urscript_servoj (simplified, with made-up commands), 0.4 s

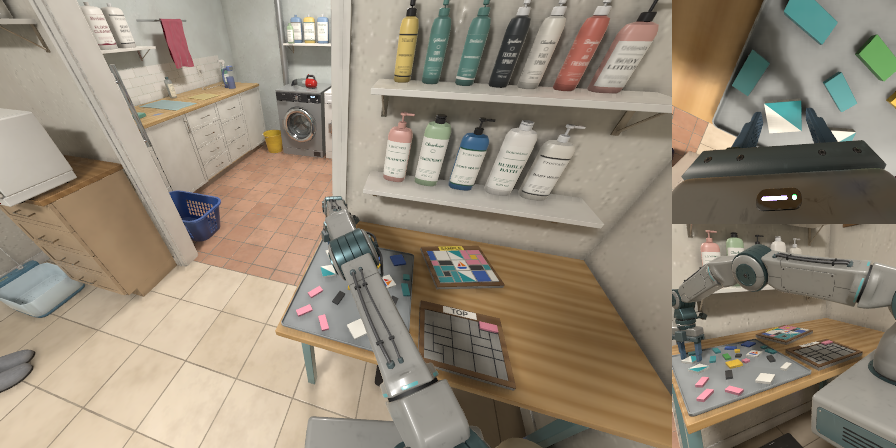R joints -23 75 -21 40 22 68 73, 744 200 20, 0 1 -100, -91 -42 -1, 62. Torso joints 486. Base. Camera 9 154 749, 78 4 -62, 5 -100 0
servoj([-0.4026, 1.3021, -0.3698, 0.7019, 0.3918, 1.1784, 1.2774])
rq_move(111)
set_torso([0.486])
set_base([0.000, 0.000, 0.0000])

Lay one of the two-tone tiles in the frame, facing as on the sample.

servoj([-0.4036, 1.2973, -0.3705, 0.7006, 0.3907, 1.1848, 1.2790])
rq_move(148)
set_base([0.000, 0.000, 0.0004])
